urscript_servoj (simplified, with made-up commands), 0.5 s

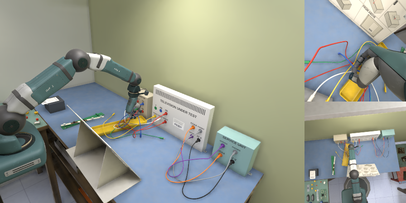R joints -3 52 69 64 -170, 683 8 117, 52 -8 -85, -84 10 -53, 0, tips 18 38 106, 19 51 108, 7 45 63. Torso joints 623. Base. Camera 16 -795 720, 63 65 -43, 73 -68 5
servoj([-0.0458, 0.9061, 1.2100, 1.1129, -2.9636])
rq_move(255)
set_thumb([0.018, 0.038, 0.106])
set_index([0.019, 0.051, 0.108])
set_middle([0.007, 0.045, 0.063])
set_torso([0.623])
set_base([0.000, 0.000, 0.0000])

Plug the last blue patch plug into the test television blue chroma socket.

servoj([-0.0902, 0.9074, 1.2753, 1.0598, -2.9655])
set_thumb([0.018, 0.043, 0.103])
set_index([0.020, 0.046, 0.104])
